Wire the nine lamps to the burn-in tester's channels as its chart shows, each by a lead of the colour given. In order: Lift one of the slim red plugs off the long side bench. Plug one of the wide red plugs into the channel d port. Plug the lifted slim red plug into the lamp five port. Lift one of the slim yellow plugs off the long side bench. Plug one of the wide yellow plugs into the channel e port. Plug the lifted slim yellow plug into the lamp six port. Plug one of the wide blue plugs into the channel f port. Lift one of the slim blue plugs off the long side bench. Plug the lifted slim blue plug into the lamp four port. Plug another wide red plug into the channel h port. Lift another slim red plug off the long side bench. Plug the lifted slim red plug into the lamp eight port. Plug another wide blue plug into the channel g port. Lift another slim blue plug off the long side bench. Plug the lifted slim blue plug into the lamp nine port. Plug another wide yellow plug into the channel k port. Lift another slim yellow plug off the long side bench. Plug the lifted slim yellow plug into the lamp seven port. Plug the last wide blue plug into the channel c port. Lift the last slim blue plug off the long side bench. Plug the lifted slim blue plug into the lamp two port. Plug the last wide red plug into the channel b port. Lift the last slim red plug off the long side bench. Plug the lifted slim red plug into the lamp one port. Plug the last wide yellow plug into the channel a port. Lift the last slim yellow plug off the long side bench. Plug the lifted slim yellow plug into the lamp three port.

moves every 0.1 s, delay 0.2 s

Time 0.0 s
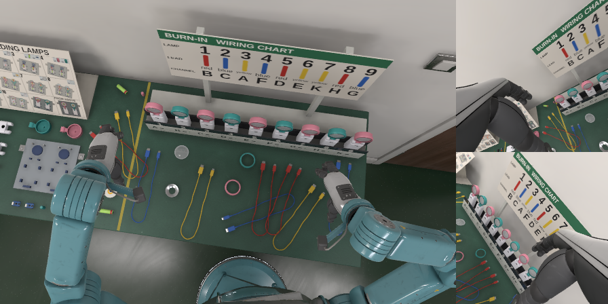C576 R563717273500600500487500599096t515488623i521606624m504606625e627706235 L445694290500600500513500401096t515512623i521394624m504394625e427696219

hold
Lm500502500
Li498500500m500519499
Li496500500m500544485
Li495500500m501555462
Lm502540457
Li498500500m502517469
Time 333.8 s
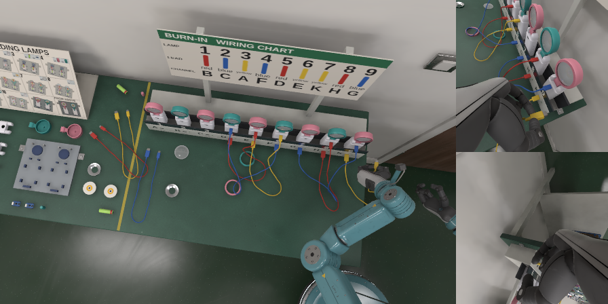C576 R677811293454461579461589522012t517528607i517566608m506544575e728811180 L621794306553566553583448481001t517466606i519444608m506454562e569784233

L440506509502495517500m500501501e471491490
L441512509502496516500e473493487
L443517510502496516500e476495486
L449520511502496514500e482497488
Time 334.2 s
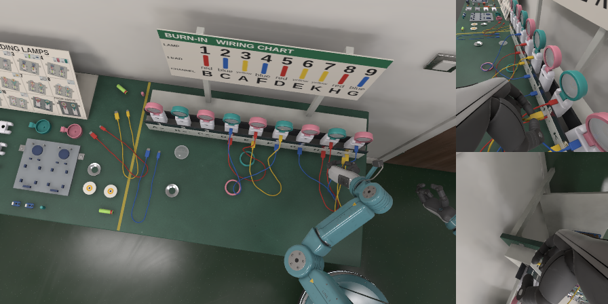C576 R677811293454461579461589522012t517528607i517566608m506544575e728811180 L594795310532575558595471486001t517466606i518444608m506455563e556779228

L458520512502497512500t501496498e488498492
R500500500 L473517515501498508500t501495498i501506497
L487513516500499505500t501494497i502507496
L496507514i502508496
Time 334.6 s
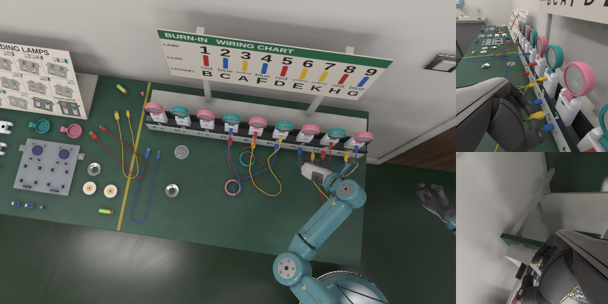C576 R677811293454461579461590522012t517528607i517566608m506544575e728811180 L573804315514578561599490490001t517466606i518444608m506455563e551778225

L500505509t501493496i502509495
L501502504501500500500t500495498i500506496m500499499
Lt500497499i499504497
hold
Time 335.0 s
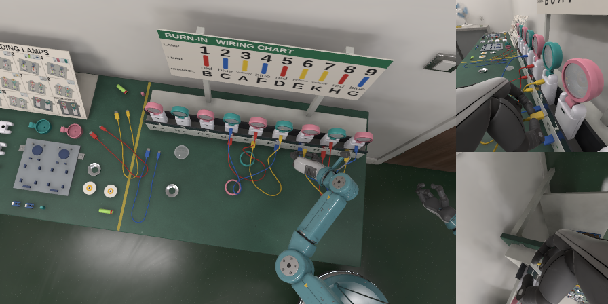C576 R677811293454461579461589522012t517528607i517566608m506544575e727811180 L571807320512578561599493490001t518466606i520444608m506455563e553779227

Lm500500501
L500500501t501496498i501506497m500501501
L501500503499500501500t501493496i502509495
L502499506497500502500t501492496i502510495
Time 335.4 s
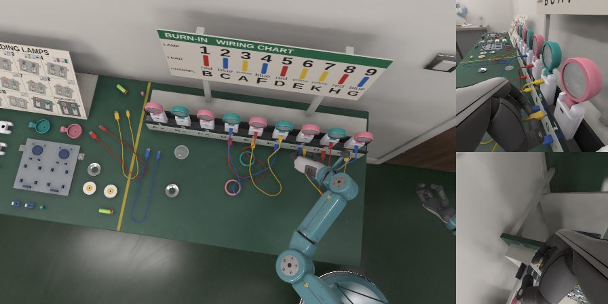C576 R677811293454461579461589522012t517528607i517566608m506544575e727811180 L571807321512578562599493490002t517466606i518443608m506455563e553779227

L502499510496501503500t501491496i502510494
L502499513495502504500
L502500512495502504500i502510494m500500499
L502500508496501503500
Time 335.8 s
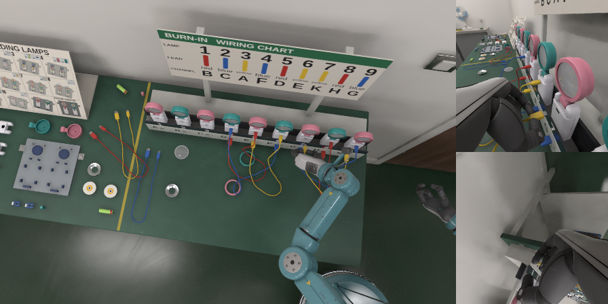C576 R677811293454461579461589522012t517528607i517566608m506544575e727811180 L571807324509581558599496490001t517466606i518444608m506455563e557777231

L501500504
hold
hold
L500499501500500501500
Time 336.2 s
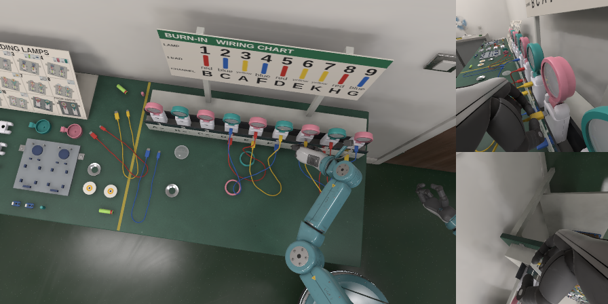C576 R677811293454461579461589522012t517528607i517566608m506544575e727811180 L572807327507584554599499488001t517466606i519444608m506455563e560776234

L500499501499500502500
L500500501
L500500501
L500500502
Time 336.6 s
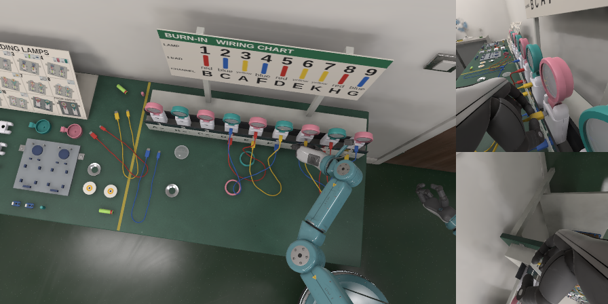C576 R677811293454461579461589522012t517528607i517566608m506544575e727811180 L572807327506584554599500488001t517466606i519444608m506455563e561776234

hold
L501500503
L501500503t501490495i502511493
L501500503t502488494i503513492
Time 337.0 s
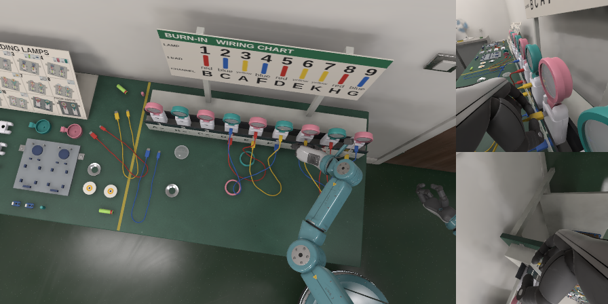C576 R677811293454461579461589522012t517528607i517566608m506544575e727811180 L572807328506584553599501489001t517466606i519444608m506455563e561776234

L501500503t502486493i503515491
L501500503500500500500t503484492i504517489
Lt503483490i504518487
Lt504481489i504520486
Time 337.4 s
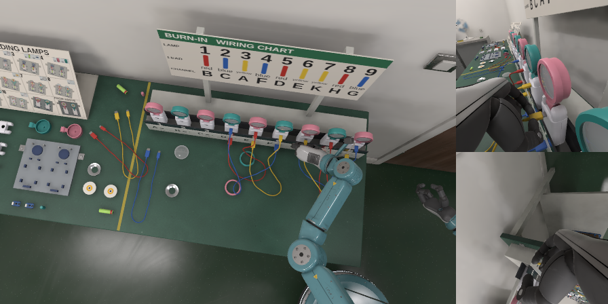C576 R677811293454461579461589522012t517528607i517566608m506544575e727811180 L572807328506584553599501489000t516465606i519444608m506455563e562776235

hold
L502500502500499500500
L503500503499497498500
L503499504497494496500
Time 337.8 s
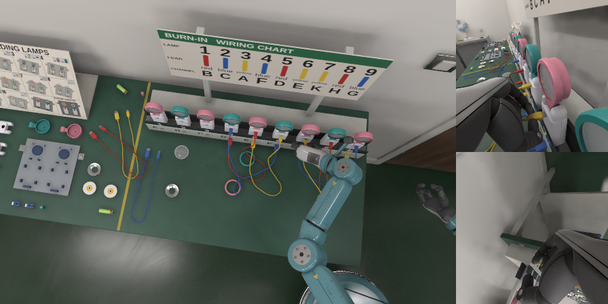C576 R677811293454461579461589522012t517528607i517566608m506544575e727811180 L572807328505584553599501489000t516465606i519444608m506455563e562776235

L503499505498495497500
L503499506
hold
hold
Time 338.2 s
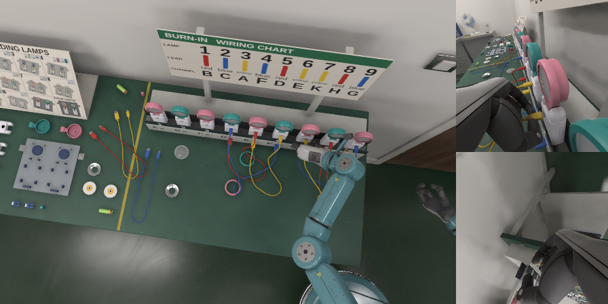C576 R677811293454460579461589522012t517528607i517566608m506544575e727811180 L572807328505586551600497496000t515465605i519444609m506455563e565775237

hold
L503499505499498498500
L503499505498496497500
L504499506499497497500
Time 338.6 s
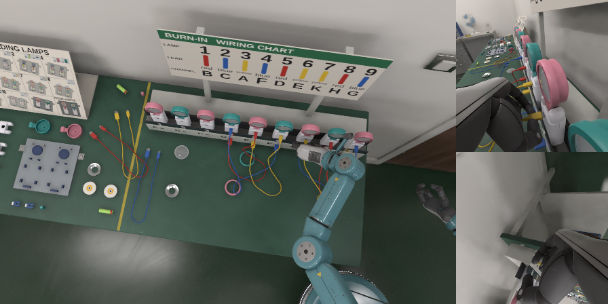C576 R677811293454460579461589522012t517528607i517566608m506544575e727811180 L572807328505586551600497496000t515465605i519444609m506455563e565775237

L503499507
L503499507
L503499507500501500500
L503500507
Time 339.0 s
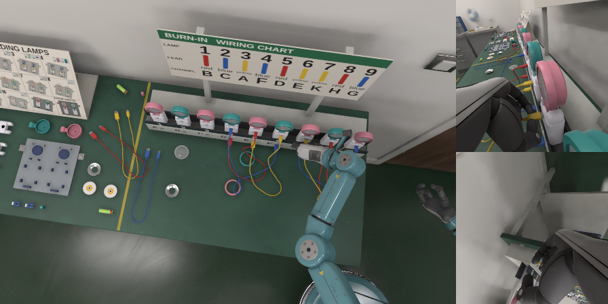C576 R677811293454460579461589522012t517528607i517566608m506544575e727811180 L573807329505586550600493500000t514464605i519444609m506455563e567774238

Lt507482490i504520485
hold
hold
L502500503
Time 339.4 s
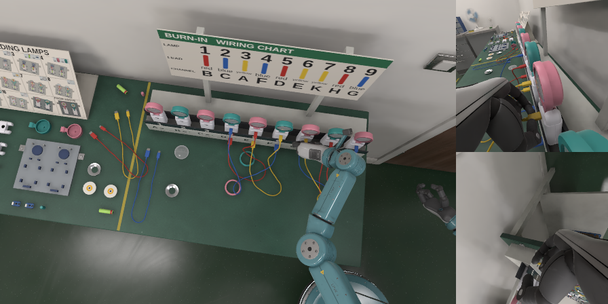C576 R677811293454460579461589522012t517528607i517566608m506544575e727811180 L573807330505586550600494500000t514464605i519444609m506455563e568773239

L501500501t506486493i503516489
Lt502495498i501506497
Lt499500500i500499500
L501500502t499501500
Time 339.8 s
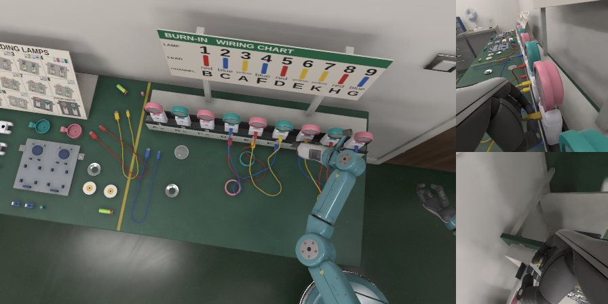C576 R677811293454461579461589522012t517528607i517566608m506544575e727811180 L573807329506586550600494500000t514465605i519444609m506455563e568774239

Lt500503500i500498500
Lt501504501i500498500
Lt501506500i499494499m500500502
Lt502506501i499491498m500501506
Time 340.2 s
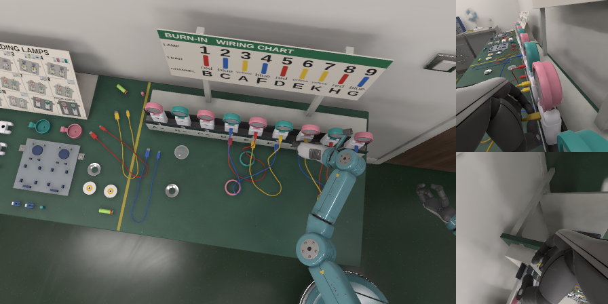C576 R677811293454461579461589522012t517528607i517566608m506544575e727811180 L573807330506586550600494500004t514467606i519441609m506455563e568773239

Lt503503500i499494499
Li499498500m500500506
Lm500500506
Li500501500m500500505
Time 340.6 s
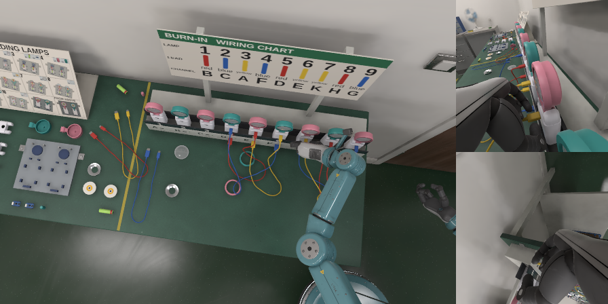C576 R677811293454461579461589522012t517528607i517566608m506544575e727811180 L573807330506586550600494500013t516472606i517433608m506456569e568773239

hold
hold
R502500498500500496500 L500498499m500500501
R505500495499499492500 L499495497
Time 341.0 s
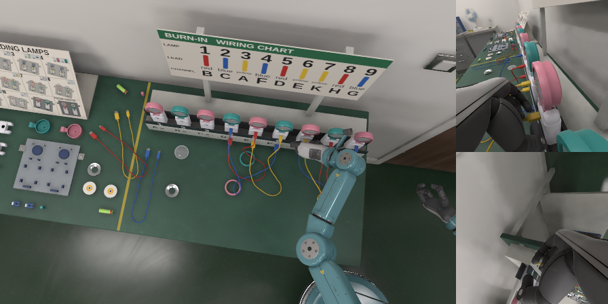C576 R677811293454461579461589522012t517528607i517566608m506544575e727811180 L573807330506586550600494500012t517472606i517434608m506456574e568773239

R509500491498498486500 L500488492
R512500488498497481500e504501493 L502482487500501500500
R515499486498497477500e503502493 L511480482501505500500e484499493
R516499484498497474500e502502494 L523483477501509500500e484502491
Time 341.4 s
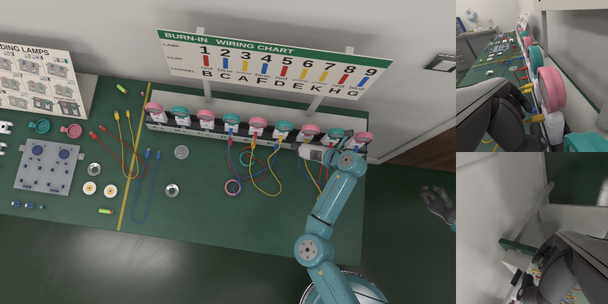C576 R680811289445472579479596519012t517528607i517566608m506544574e729811178 L573802327506586550600494499012t517472606i517434608m506457574e565773238

R517499484498497473500e503501496 L537489473501514500500e488507490
R516499484498497474500e501500497 L548495472502518499500e493510489
R516499484497497474500e506498500 L553499471502521499500e496511491
R515499484497496474500 L554500471502521499500e499511493
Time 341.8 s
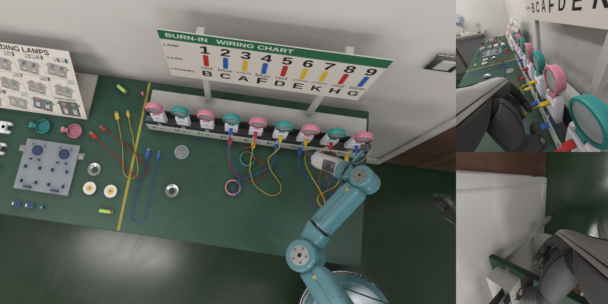C576 R687812282436498577516598515012t517528607i517566608m506544574e730811176 L588796316516585551598494480012t517472606i517434608m506457574e560776234

R514499485497496473500 L555500471502521499500e503510495
R514500485498496473500 L556499471503521499500e506509497
R514499484498496474500 L555499471503521499500e508508499
R514500484497496474500 L554500471502521499500
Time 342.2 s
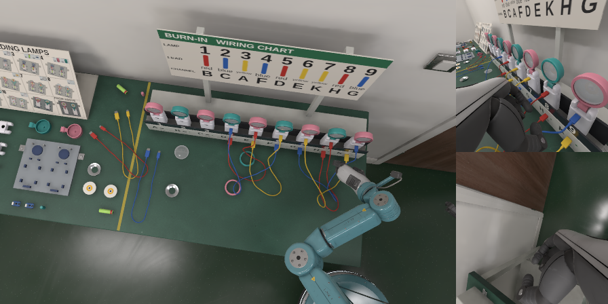C576 R693813275437527573551585513012t517528607i517566608m506544574e737809177 L612796303532583547587495451012t517472606i517434608m506457574e561780231

R514499484497496474500 L555499472502521499500
R513500484497496474500 L555499472502521500500
R513500484497497474500 L554499472503521500500e517505504
R512500484498497474500 L554499472503521499500e517503504
